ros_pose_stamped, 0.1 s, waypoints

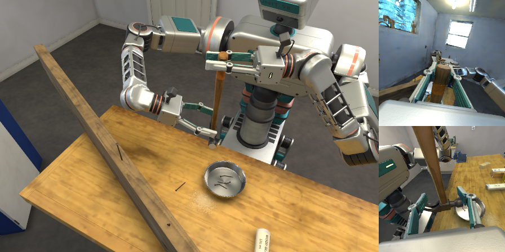R 544 -98 211, -35 87 -34, 93 37 0, 89. L 549 -112 449, 37 -93 2, -93 -37 0, 32. Camera 1112 94 825, -62 -30 -73, -45 89 1
right_pose: {position: {x: 0.5442, y: -0.0980, z: 0.2115}, orientation: {x: -0.457, y: -0.679, z: -0.323, w: 0.476}}
right_gripper: {position: 0.0889}
left_pose: {position: {x: 0.5488, y: -0.1121, z: 0.4495}, orientation: {x: 0.580, y: -0.392, z: 0.591, w: 0.401}}
left_gripper: {position: 0.0317}

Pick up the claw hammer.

right_pose: {position: {x: 0.5755, y: -0.1607, z: 0.2315}, orientation: {x: -0.457, y: -0.678, z: -0.324, w: 0.477}}
left_pose: {position: {x: 0.5489, y: -0.1122, z: 0.4503}, orientation: {x: 0.580, y: -0.395, z: 0.590, w: 0.398}}
left_gripper: {position: 0.0002}
